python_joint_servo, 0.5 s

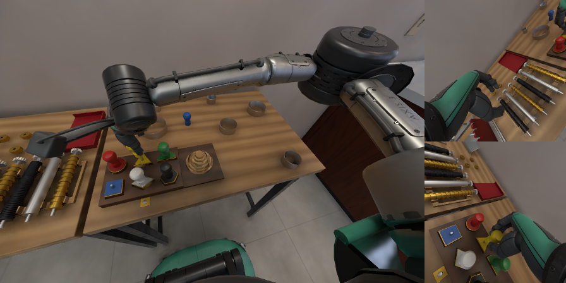R joints 109 21 -94 117 61 -72 72, 432 97 87, -1 0 -100, 86 50 -1, 12, tips 15 32 124, 24 59 126, 6 58 125, -10 42 56, -22 42 51. L joints 97 106 -65 107 109 -74 -17, 417 475 203, 0 0 -100, -94 35 0, 42, tips 15 -18 124, 24 -76 125, 7 -75 125, -10 -41 66, -22 -39 59. Torso joints 179. Base. Camera 171 -22 397, 60 -21 -77, -26 -96 6
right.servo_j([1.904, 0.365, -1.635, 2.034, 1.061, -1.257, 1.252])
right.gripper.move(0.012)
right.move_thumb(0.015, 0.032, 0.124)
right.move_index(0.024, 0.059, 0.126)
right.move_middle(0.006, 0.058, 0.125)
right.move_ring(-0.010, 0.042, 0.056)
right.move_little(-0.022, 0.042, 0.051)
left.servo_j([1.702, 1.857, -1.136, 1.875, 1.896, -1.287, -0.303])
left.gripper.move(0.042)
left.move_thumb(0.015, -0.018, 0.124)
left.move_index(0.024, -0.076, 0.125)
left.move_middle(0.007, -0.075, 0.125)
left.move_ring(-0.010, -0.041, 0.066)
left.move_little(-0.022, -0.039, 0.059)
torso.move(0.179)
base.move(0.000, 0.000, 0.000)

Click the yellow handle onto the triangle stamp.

right.servo_j([1.898, 0.370, -1.642, 2.041, 1.039, -1.252, 1.260])
right.gripper.move(0.000)
right.move_thumb(0.015, 0.041, 0.121)
right.move_index(0.023, 0.054, 0.124)
right.move_middle(0.006, 0.054, 0.123)
right.move_little(-0.021, 0.041, 0.052)
left.servo_j([1.701, 1.857, -1.137, 1.875, 1.895, -1.286, -0.302])
left.move_thumb(0.015, -0.019, 0.124)
left.move_index(0.024, -0.075, 0.125)
left.move_ring(-0.010, -0.041, 0.065)
left.move_little(-0.021, -0.039, 0.059)
